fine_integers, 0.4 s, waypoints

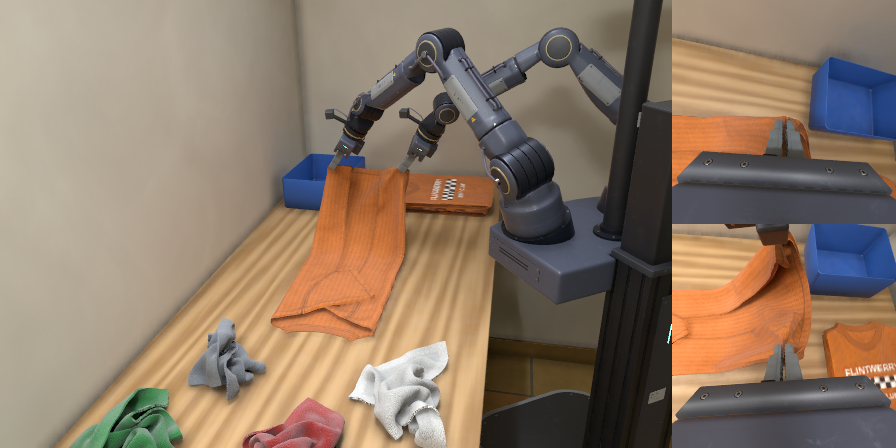R 503 281 221, 44 35 -83, 80 -58 17, 3. L 629 453 221, 43 36 -83, 80 -58 17, 4. Base. Camera -1003 1009 809, 86 -29 -41, -34 -94 -5
50335,28115,22095,-25511,-13865,-8816,349,62852,45252,22081,-25508,-13809,-8766,420,0,0,0

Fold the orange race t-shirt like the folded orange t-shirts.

50312,28125,22091,-25551,-13739,-8707,576,62833,45278,22102,-25497,-13816,-8778,560,-271,227,2
